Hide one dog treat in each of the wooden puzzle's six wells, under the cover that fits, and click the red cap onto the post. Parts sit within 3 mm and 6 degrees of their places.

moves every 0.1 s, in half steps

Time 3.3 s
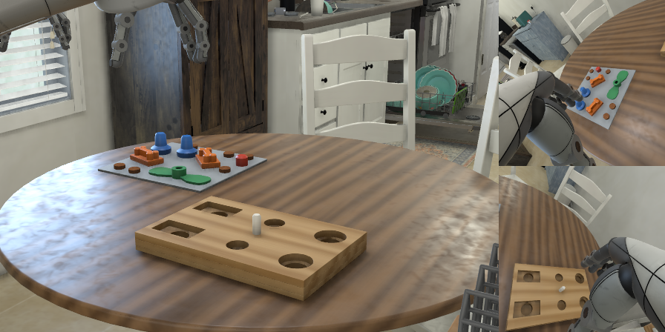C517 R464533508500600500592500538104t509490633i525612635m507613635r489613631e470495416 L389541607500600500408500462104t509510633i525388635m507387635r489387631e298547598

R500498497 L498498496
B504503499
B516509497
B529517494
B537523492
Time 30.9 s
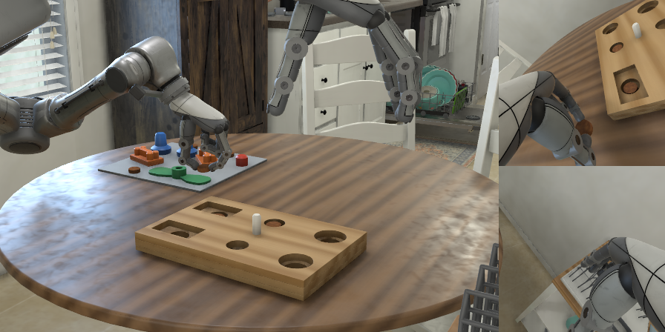C517 R520533420499600500599501484104t509490633i525612635m507613635r489613631e453501349 L477596565500600501404500528011t516471622i519435623m507452568r489455561e381584604

L480500390497532500500
L479502389499530502500
L479502389499530502500
L480504390497530500500
L482506394498530499500
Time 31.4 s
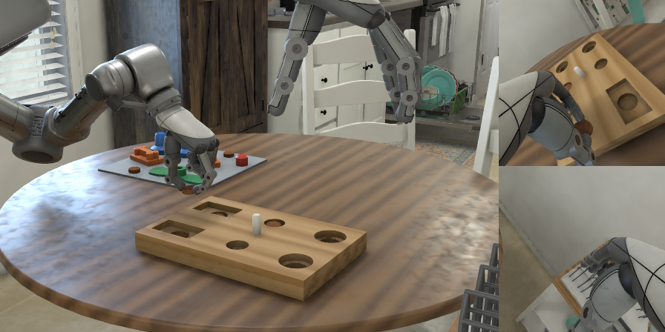C517 R520533420499600500599501484104t509490633i525612635m507613635r489613631e453501349 L473597538500600501414499552011t516471622i519435623m507452568r489455560e391587597

L483510407500532500500
L485512426499530502500
L489516454497524500500
L494518478498518499500
L495512494498510499500
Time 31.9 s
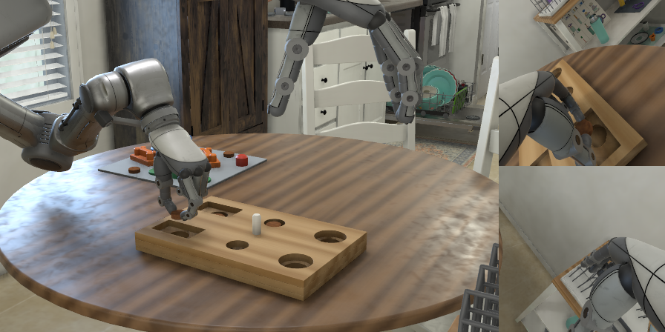C517 R520533420499600500599501484104t509490633i525612635m507613635r489613631e453501349 L470602518500600501431499573011t516471622i519435623m507452568r489455560e397589591

hold
L499498502
hold
L499500502e499506494
L496510502
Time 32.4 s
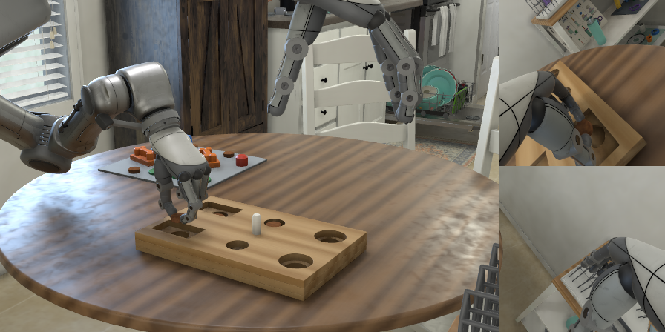C517 R520533420499600500599501484104t509490633i525612635m507613635r489613631e453501349 L470602517500600500432500574011t516471622i519435623m507452568r489455560e397590591

L493522502
L494524505
L496518505
hold
L497502500
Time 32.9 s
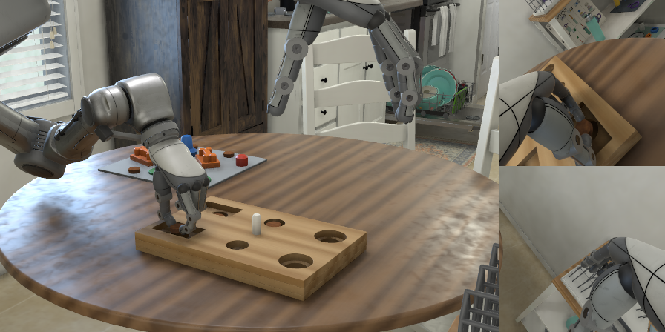C517 R520533420499600500599501484104t509490633i525612635m507613635r489613631e453501349 L469607518500600500432500574011t516471622i519435623m507452568r489455560e394592590

hold
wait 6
Lt500497499i500503499r500499500
L496500502t500499500i500501500r500499500
Lt500501500i500499500r500501500
Lr500501500
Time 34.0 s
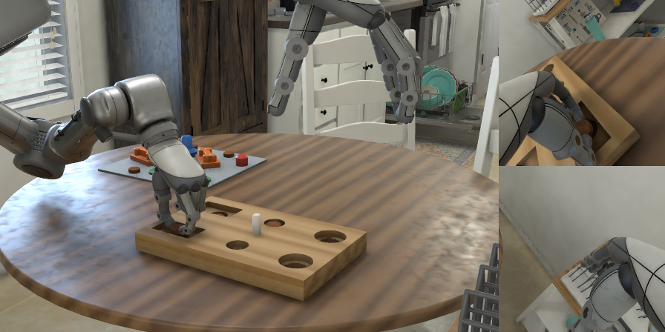C517 R520533420499600500599501484104t509490633i525612635m507613635r489613631e453501349 L469608518500600500432500574013t516472622i518434624m507452568r489454560e393592591

Lt500501500i500499500
L499496502t500501500i500499500
L497482508t499505500i499495500m500500501r500500501
L492470517t499508500i499489500m500501506r500501505
L483470542t498510503i498487500r500502508
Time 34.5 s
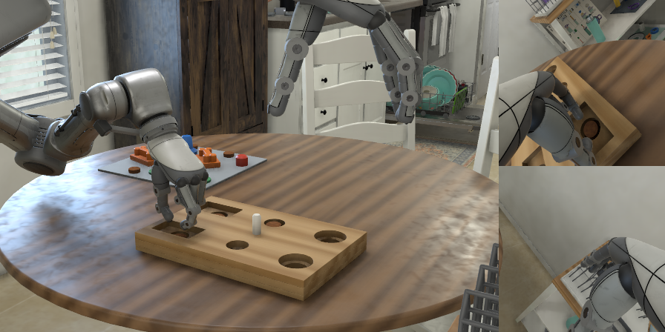C517 R520533420499600500599501484104t509490633i525612635m507613635r489613631e453501349 L468604520500600500432500574021t515477622i518427624m507452570r489455562e393591592

L475476569t498509505i499487503m500500507
L470484590t498506505m500500506r500500505
L466490602t499504502m500500505r500500503e430474553
L463492605t500500499e425472549
L463494605t501498498m500500502r500500501e424470545
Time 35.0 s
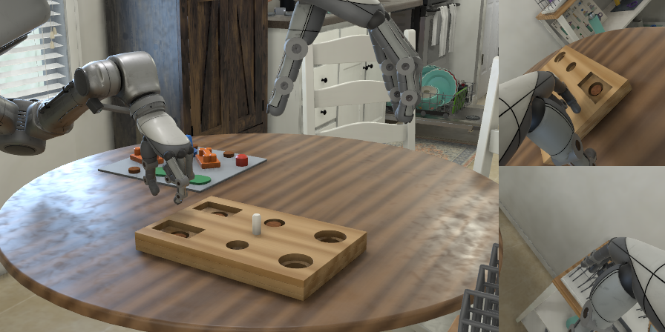C517 R520533420499600500599501484104t509490633i525612635m507613635r489613631e453501349 L460600544500600500432500574036t513486627i516414627m507453579r489457570e376584606

L463496605r500500501
L463498605
L463498605
L463500605
L465500604e441470518
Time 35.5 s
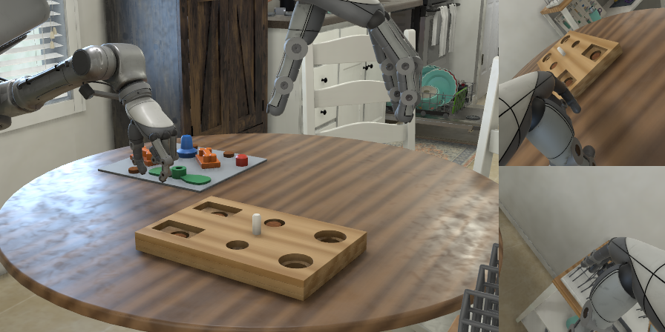C517 R520533420499600500599501484104t509490633i525612635m507613635r489613631e453501349 L451600572501600500432501574034t514484626i517414627m507453580r489457571e355574616

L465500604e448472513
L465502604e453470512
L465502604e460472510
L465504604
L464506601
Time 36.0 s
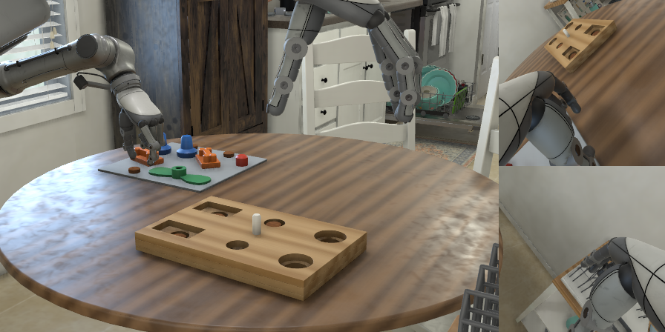C517 R520533420499600500599501484104t509490633i525612635m507613635r489613631e453501349 L441601601501600500432501574034t514484626i517414627m507453580r489457571e341566618

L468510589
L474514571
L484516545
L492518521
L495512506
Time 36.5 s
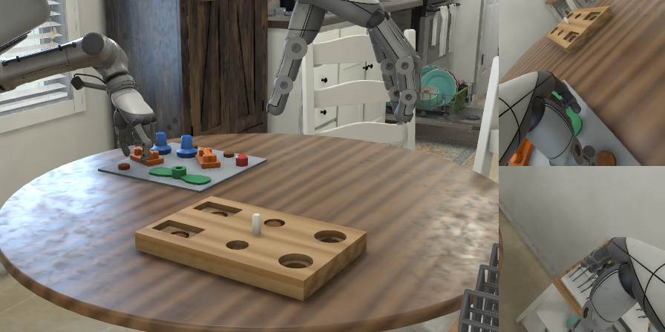C517 R520533420499600500599501484104t509490633i525612635m507613635r489613631e453501349 L436604617500600499432501574034t514484626i517414627m507453580r489457571e337565619

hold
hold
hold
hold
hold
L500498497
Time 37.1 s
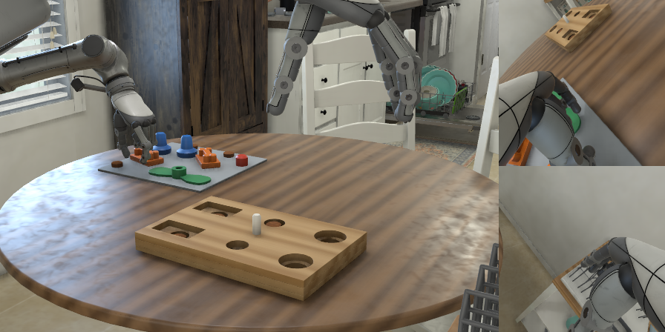C517 R520533420499600500599501484104t509490633i525612635m507613635r489613631e453501349 L435605617500600500432500574034t514484626i517414627m507453580r489457571e337565619

hold
L500498497
hold
hold
L496490502
L494482505
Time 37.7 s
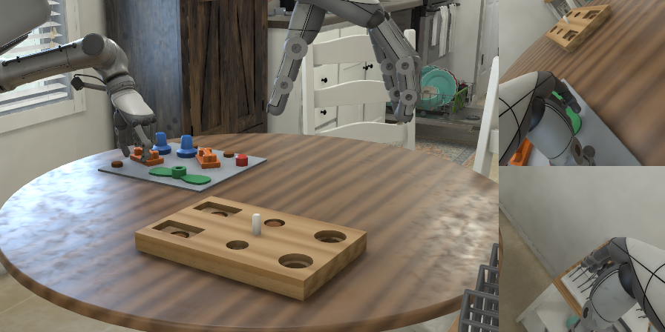C517 R520533420499600500599501484104t509490633i525612635m507613635r489613631e453501349 L435604618500600500432500574034t514484626i517414627m507453580r489457571e337564619

L484482515500492500500
L472490527500482500500
L464496535500472500500
L460498540500466500500
L464502535500464500500
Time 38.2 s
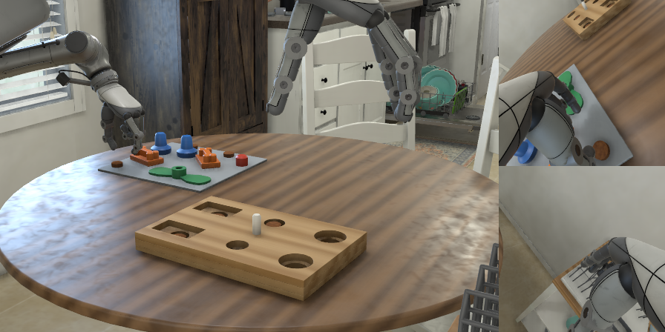C517 R520533420499600500599501484104t509490633i525612635m507613635r489613631e453501349 L427603626500600500417500556034t514484626i516414627m507453580r489457571e327561618

L472508527500464500500
L484510515500470500500
L492512504502478501500
hold
hold
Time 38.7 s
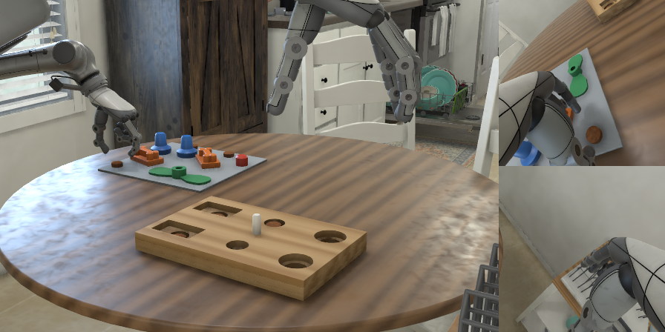C517 R520533420499600500599501484104t509490633i525612635m507613635r489613631e453501349 L424605629499600500408499539034t514484626i517414627m507453580r489457571e319560616

L498498499
hold
L498500499t500499499i500502498
L498512499t501496497i500505497
L498526499t501493497i500508498
L498530499t502490498i501509499
L497526498i501510499
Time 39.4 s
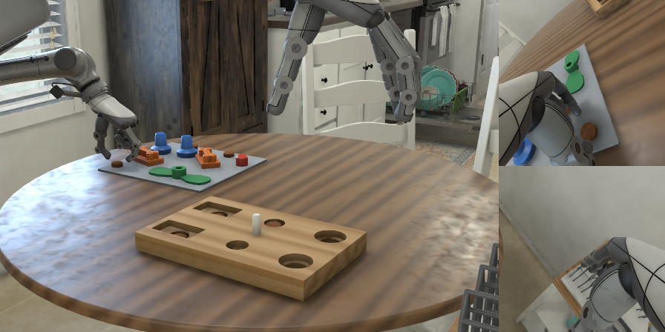C517 R520533420499600500599501484104t509490633i525612635m507613635r489613631e453501349 L424610629499600500408499539023t515477623i517423624m507453580r489457571e319563615

L497516498t501495500i501510500
L498508499t501496500i501505500
Lt501495500i501505500
Lt501495500i501505500
L498500499500498500500t500499500i500501500
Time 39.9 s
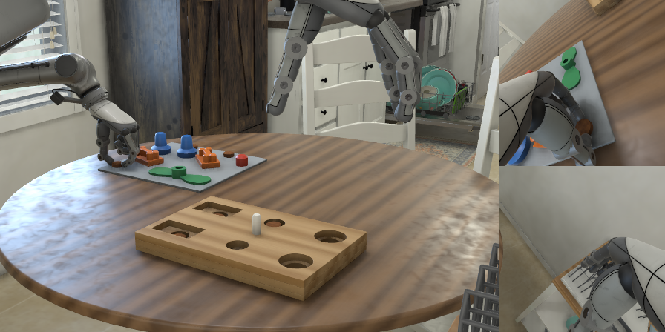C517 R520533420499600500599501484104t509490633i525612635m507613635r489613631e453501349 L424613629499600500408499539011t516470623i518432624m507453580r489457571e319564615

Lt500497498i500503498m500500499r500500499
Lt501493498i501506497m500500496r500500497
Lt501493498
L498496499t500493499i501506498m500500496r500500497
L498492499m500500497r500500497
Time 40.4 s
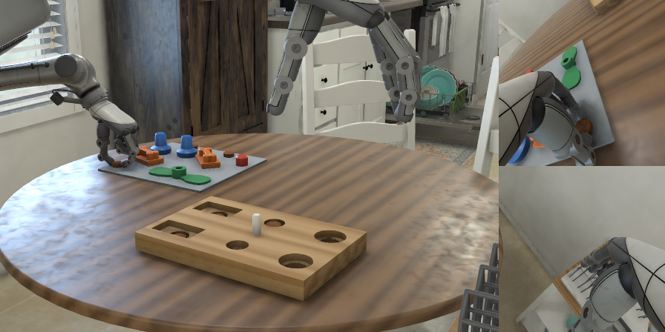C517 R520533420499600500599501484104t509490633i525612635m507613635r489613631e453501349 L424613629499600500408499538010t516470622i519433623m507453576r489457568e319564615

L500478497t500494499m500500497r500500497
L502462491t500494498m500500497r500500497
L512448474
L523444452t500494498m500500497r500499497
L536450432
